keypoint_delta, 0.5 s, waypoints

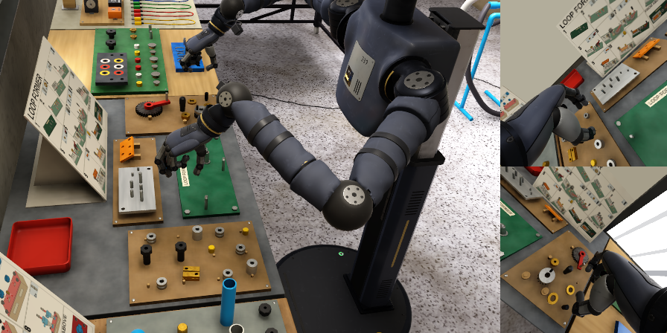R -101 766 1486, 0 100 0, -93 0 -37, 27, tips 16 17 107, 16 75 108, 6 44 74, -10 40 67, -21 39 59. L -96 732 940, 0 100 0, 100 0 5, 46, tips 15 -16 125, 24 -76 126, 6 -77 125, -10 -40 66, -21 -39 60. Base. Camera 890, 5 60 80, 100 -8 0

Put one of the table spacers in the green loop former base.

R500512501496499499504499503t500502499i500500500m500500500r500500501l500499501 L536587451494500493506501506t500495499i500504499m500504499r500499499l500500499 B500500500
